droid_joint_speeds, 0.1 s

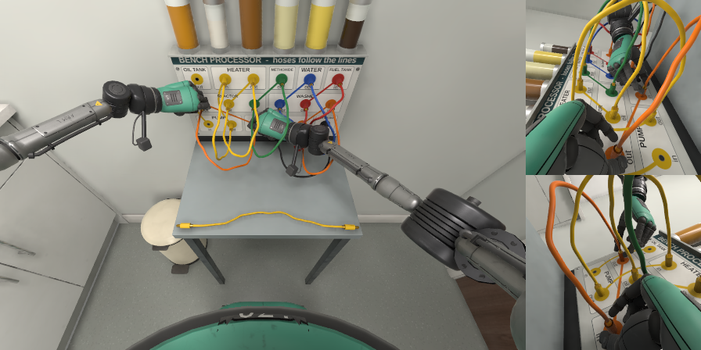R joints 48 17 -57 54 -40 25 50, 648 23 89, 65 39 -65, 8 82 57, 10, tips 15 29 124, 15 65 125, 7 43 73, -10 40 65, -22 40 57. L joints 62 50 -70 76 -51 29 68, 647 185 170, 70 -16 -70, -4 97 -25, 11, tips 15 -29 124, 15 -65 125, 7 -44 71, -10 -40 63, -21 -39 58. Torso joints 311. Base. Head 0 50. Camera 103 0 578, 59 0 -80, 0 -100 0

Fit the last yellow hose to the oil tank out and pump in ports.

[0.01, -0.01, 0.00, -0.03, 0.00, 0.01, -0.01, 0.89, 0.000, 0.000, 0.000, 0.002, -0.021, -0.002, 0.001, 0.008, 0.015, 0.000, 0.000, 0.000, 0.000, 0.000, 0.000, 0.00, -0.01, 0.00, -0.02, 0.00, 0.01, -0.01, 0.88, 0.000, 0.000, 0.000, 0.005, 0.017, 0.012, -0.010, -0.003, 0.009, 0.000, 0.000, 0.000, 0.000, 0.000, 0.000, 0.000, -0.004, 0.000, 0.00, 0.00, 0.00]
